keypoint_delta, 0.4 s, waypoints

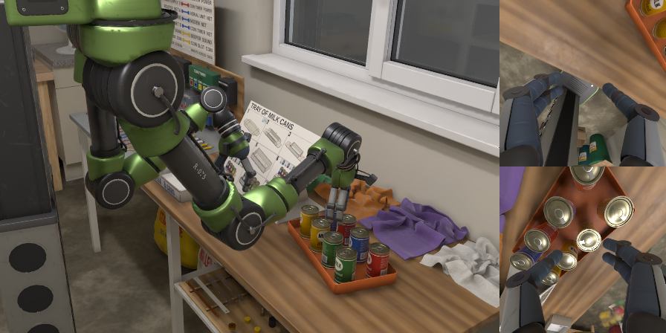R 246 678 1211, -1 100 -1, -40 -1 -92, 59, tips 0 -39 145, 12 37 147, -12 37 147. L -35 646 1310, 0 100 0, 83 0 -56, 59, tips 0 39 145, 12 -37 146, -12 -37 146. Base. Camera 1638, 1 41 91, 100 -1 0

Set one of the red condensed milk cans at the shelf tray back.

R536509587504499506501501497t500499500i500500500m500500500 L500500501503500496496500501t500500500i500500500m500500500 B500500500
